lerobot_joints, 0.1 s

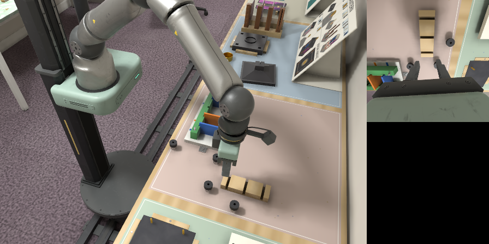R joints 13 46 -19 78 16 59 -39, 600 -254 93, -1 1 -100, 7 -100 -1, 43. Torso joints 534. Camera 661 -758 754, -25 66 -71, 94 33 -2
{"j1.pos": 12.9, "j2.pos": 45.8, "j3.pos": -18.9, "j4.pos": 78.3, "j5.pos": 16.0, "j6.pos": 59.0, "j7.pos": -38.7, "grip.pos": 39, "t1.pos": 534.0}

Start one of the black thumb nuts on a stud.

{"j1.pos": 17.1, "j2.pos": 52.2, "j3.pos": -18.3, "j4.pos": 66.4, "j5.pos": 15.8, "j6.pos": 63.8, "j7.pos": -40.5, "grip.pos": 39, "t1.pos": 534.0}
